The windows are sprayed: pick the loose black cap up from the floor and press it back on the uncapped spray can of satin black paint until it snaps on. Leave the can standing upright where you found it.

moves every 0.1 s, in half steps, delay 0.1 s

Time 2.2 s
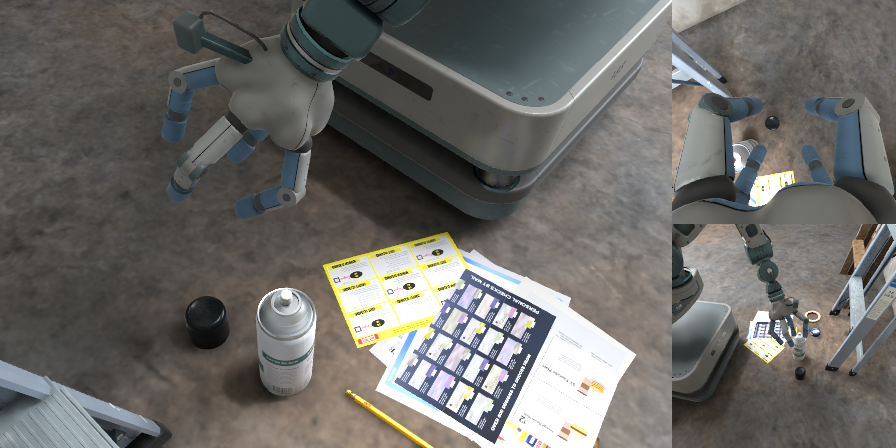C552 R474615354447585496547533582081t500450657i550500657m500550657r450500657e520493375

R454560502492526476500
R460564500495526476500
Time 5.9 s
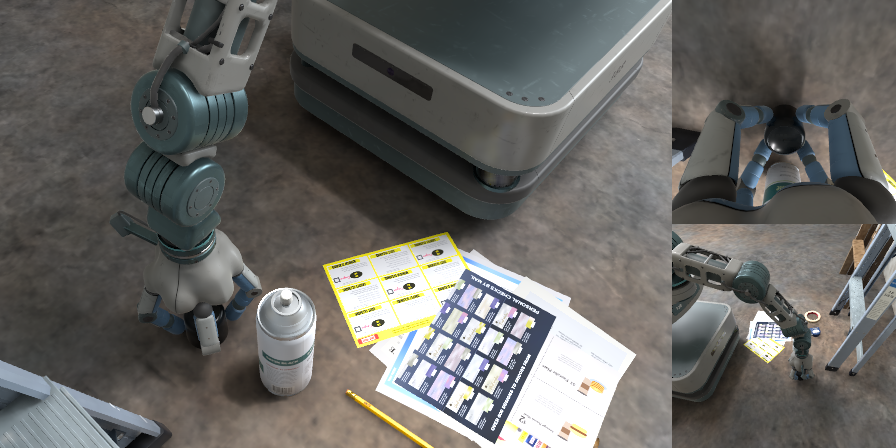C552 R469675347500600500595500531051t500466658i535500658m500536658r466500658e492550379

Rt500529486i458500476m500457476r541500476
Rt500530483i455500472m500454472r544500472
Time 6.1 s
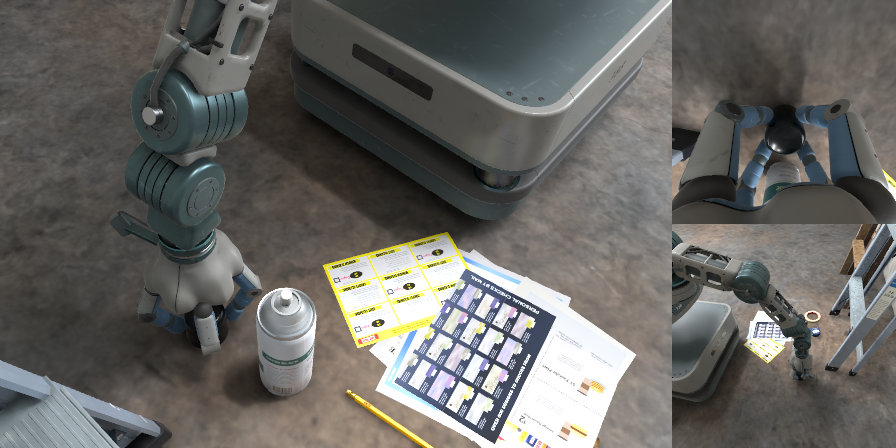C552 R469676347500600500595500531047t500469657i533500657m500534657r467500657e492550379

R500490500t500529484m500455472r543500473
R500472500
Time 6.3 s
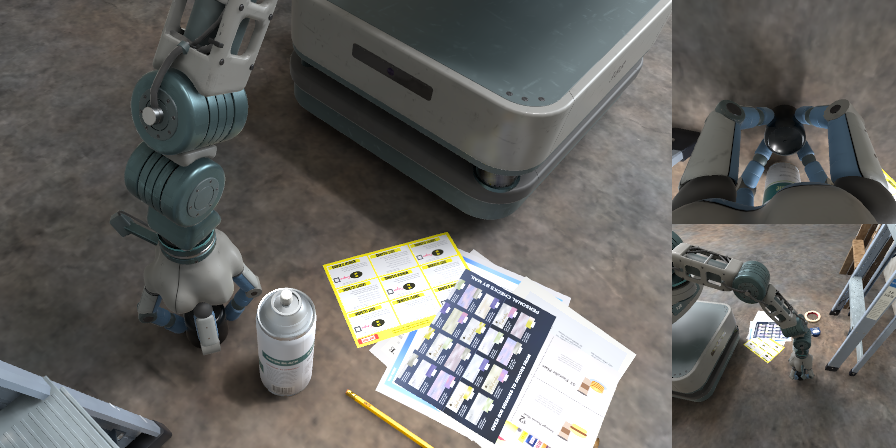C552 R469675347500600500595500531045t500469656i533500657m500534657r468500657e491549379

R500448500
R502424499
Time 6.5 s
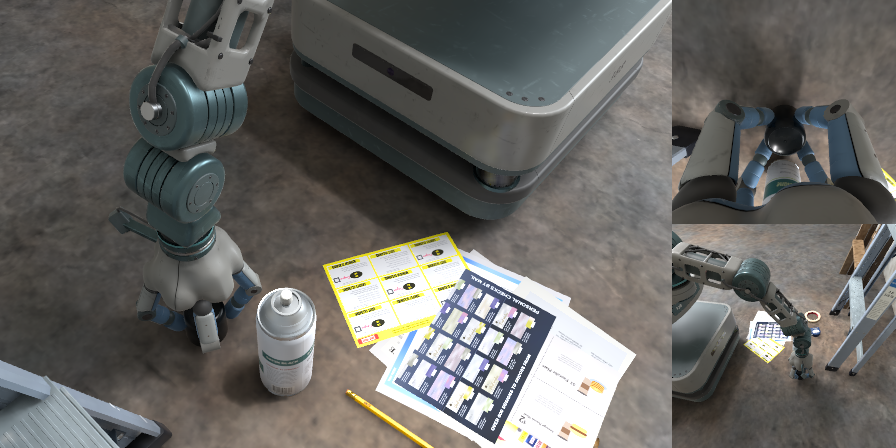C552 R469672347500600500595500531045t500469656i533500657m500534657r468500657e490543378

R503406498
R508396497
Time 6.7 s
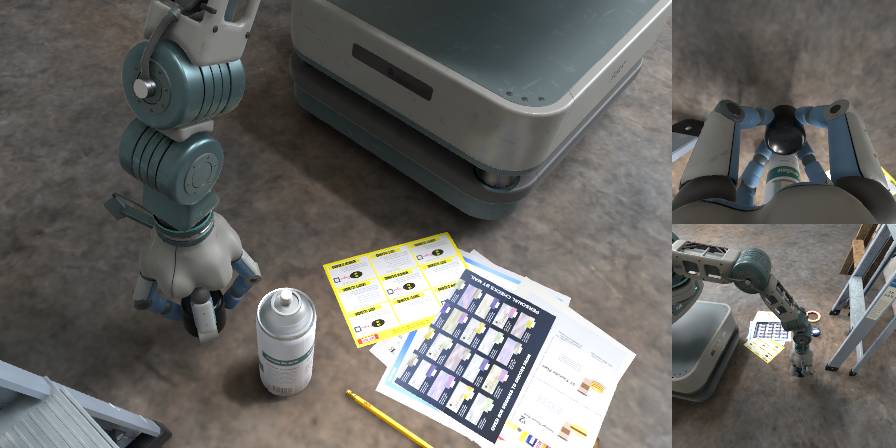C552 R469663346500600499595501531045t500469656i533500657m500534657r468500657e490532377

R511392494
R514390492
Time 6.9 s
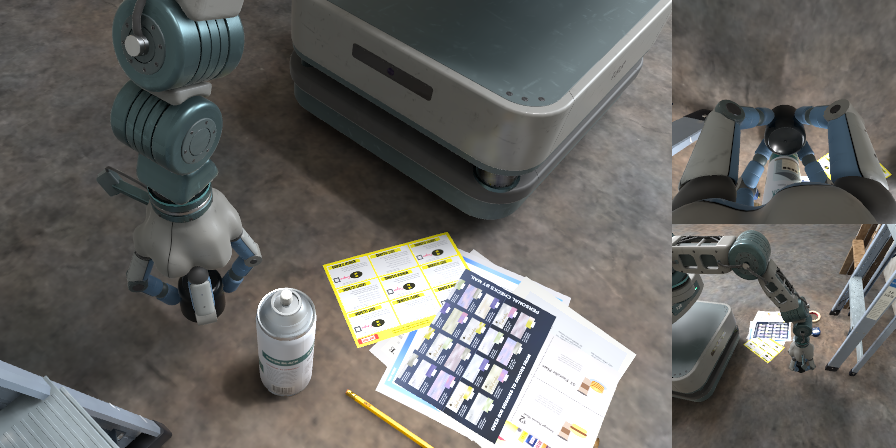C552 R470652346499600499595501531045t500469656i533500657m500534657r468500657e491521377

R520392490
R526396485
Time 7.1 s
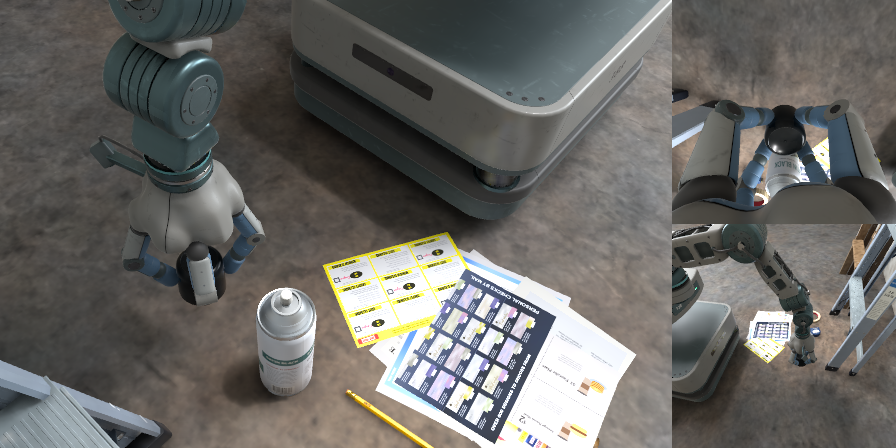C552 R472640345499600499595501531045t500469656i533500657m500534657r468500657e493511378

R539402479
R555412469
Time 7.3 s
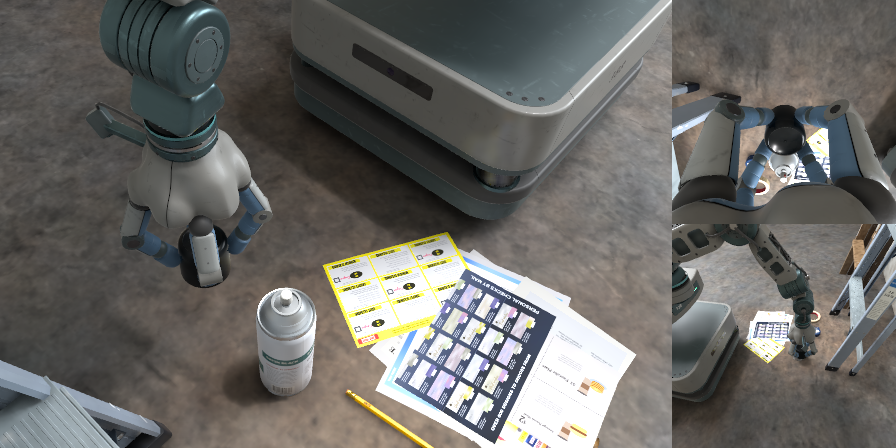C552 R475629343499600499595501531045t500469656i533500657m500534657r468500657e497502379

R569436462
R576466458
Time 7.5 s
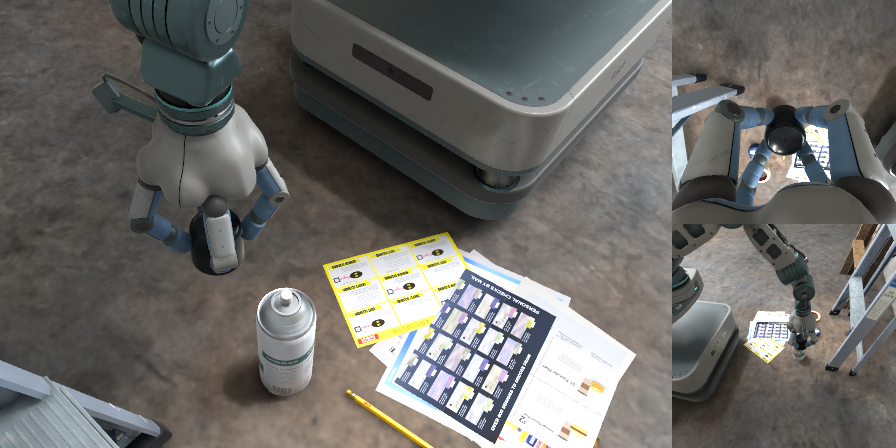C552 R481620340500600499595501531045t500469656i533500657m500534657r468500657e502497379

R570490460
R555506469
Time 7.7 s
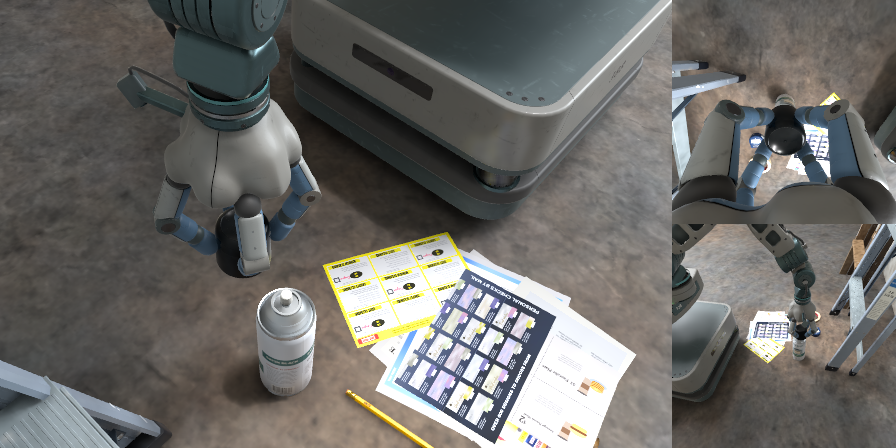C552 R489618336500600500595500531045t500469656i533500657m500534657r468500657e508496376

R531510482
R514506492
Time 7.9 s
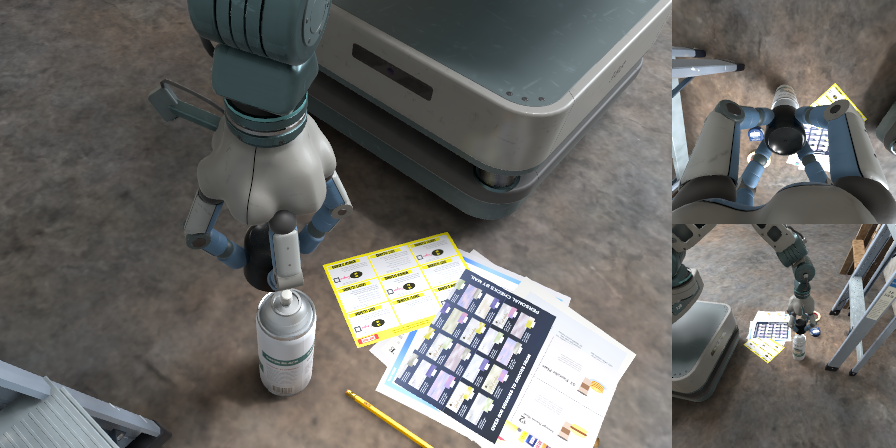C552 R494619333500600500595500531045t500469656i533500657m500534657r468500657e510497374

Rt500528486i456501473r543501473
hold
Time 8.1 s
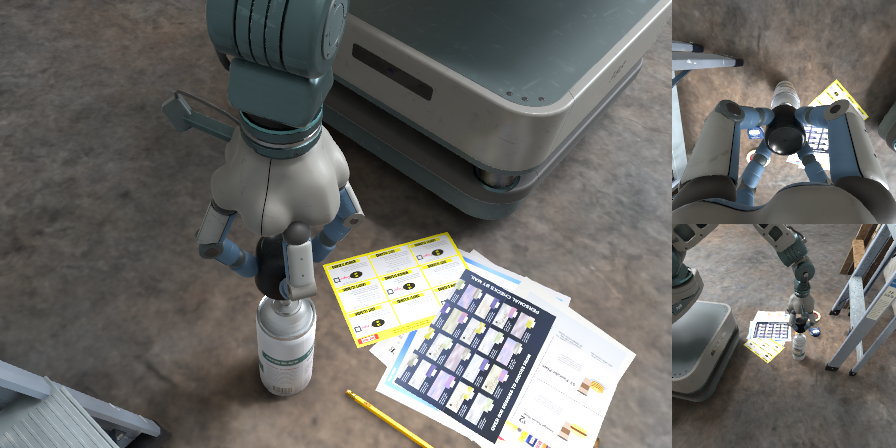C552 R495619332500600500595500531045t500469656i533500657m500534657r468500657e510497374

R500500500
R500502500
R503516500
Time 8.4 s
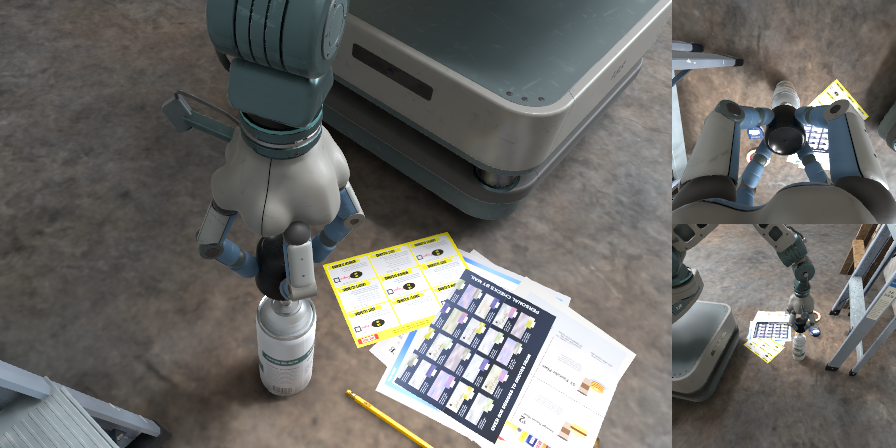C552 R495619332500600500595500531045t500469656i533500657m500534657r468500657e510497374

R506532501502500499500
R504544499
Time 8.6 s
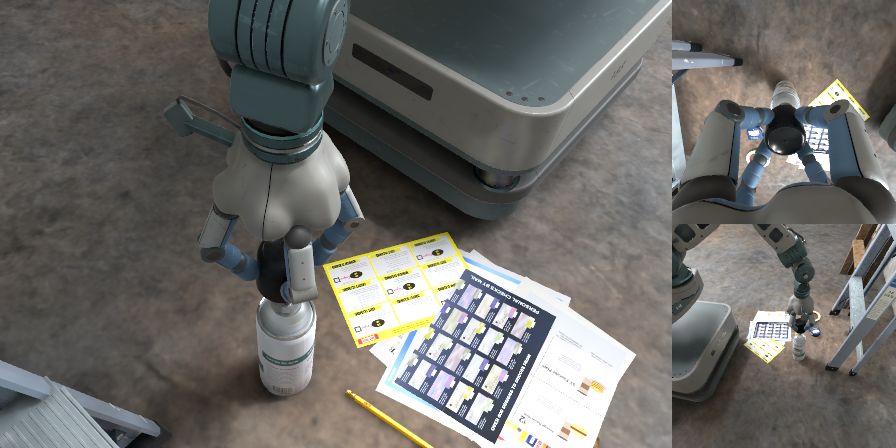C552 R496622332500600500595500531045t500469656i533500657m500534657r468500657e510499373

R502550499502500499500
R500546500i456501472m501455471r543501473
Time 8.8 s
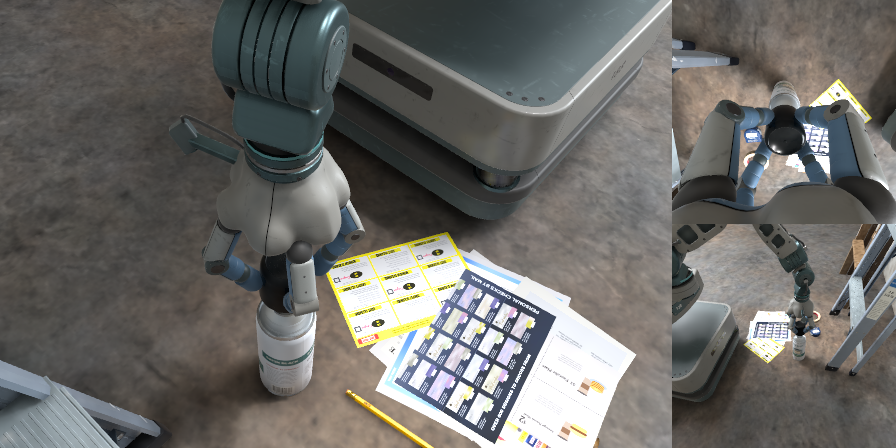C552 R496628332501600501595499531045t500469656i533500657m500534657r468500657e509504371

R498540501
R498530501
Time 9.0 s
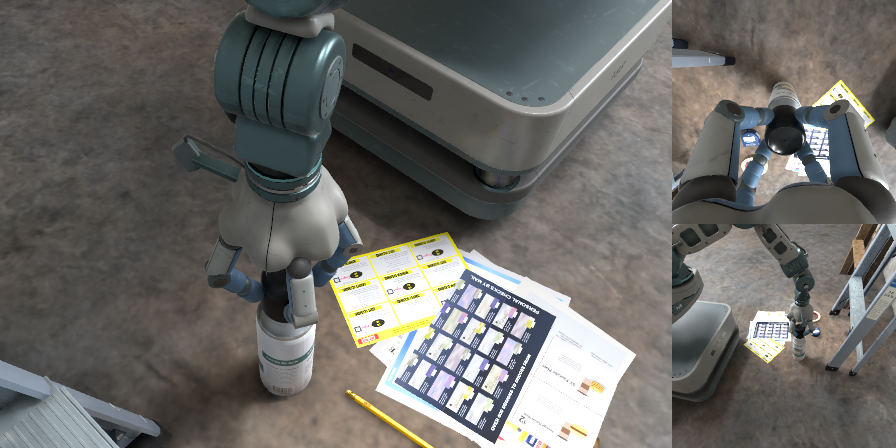C552 R496632332501600501595499531045t500469656i533500657m500534657r468500657e509507369

R500526500
R500520500
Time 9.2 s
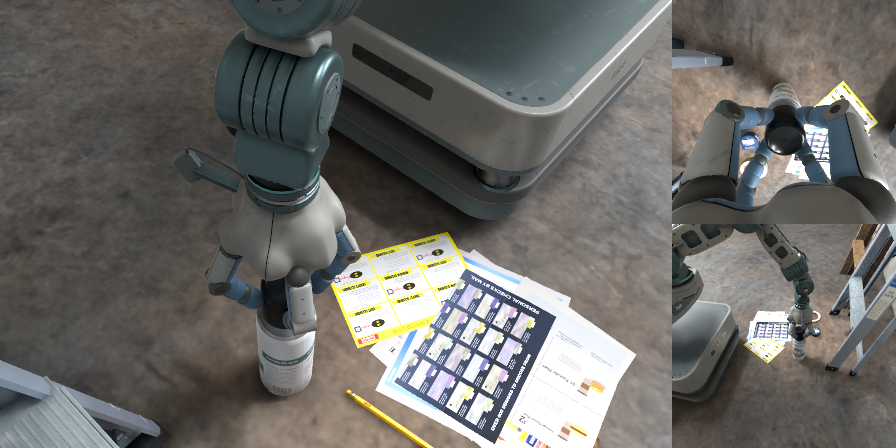C552 R496635332501600501595499531045t500469656i533500657m500534657r468500657e509509369

R500516500i456501472m501455471r543501472
R501514502i456501472m501455471r543501472
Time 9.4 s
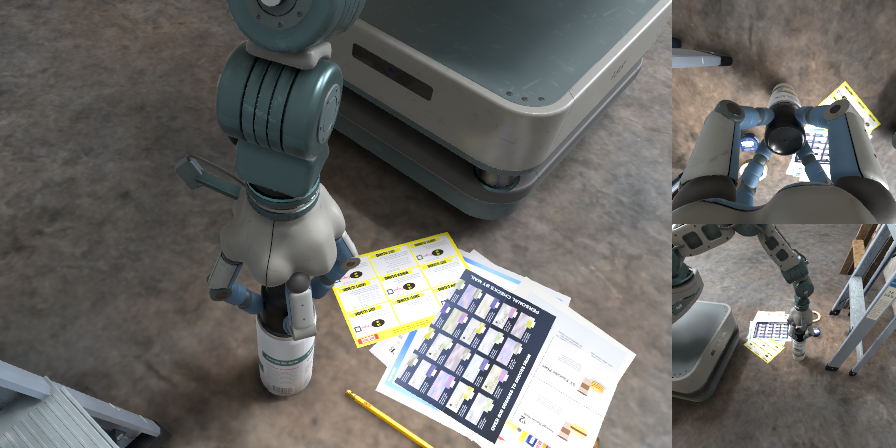C552 R496636332501600501595499531045t500469656i533500657m500534657r468500657e508510368

R500514500i456501472m501455471r543501473
R500516500i456501472m501455471r542501473
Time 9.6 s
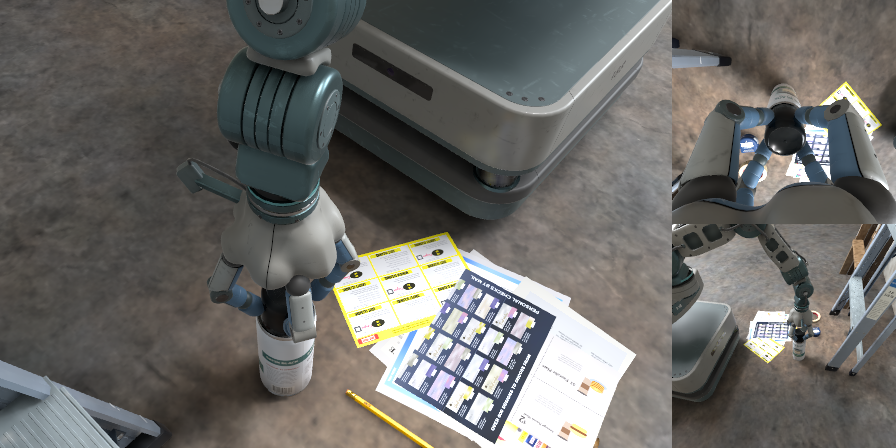C552 R496637332501600501595499531045t500469656i533500657m500534657r468500657e508511368

R501522502i456501472m501455472r542501473
R501526502t500529485i457500473m500456473
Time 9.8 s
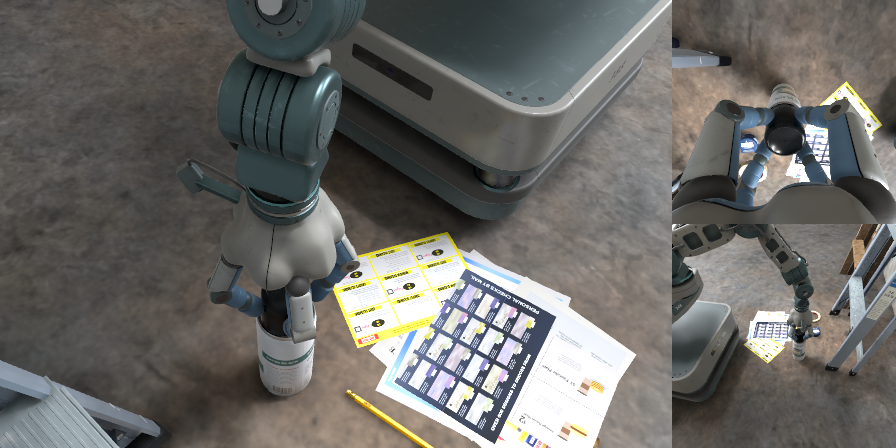C552 R496638332501600501595499531045t500469656i533500657m500534657r468500656e508512368

R501530502
hold
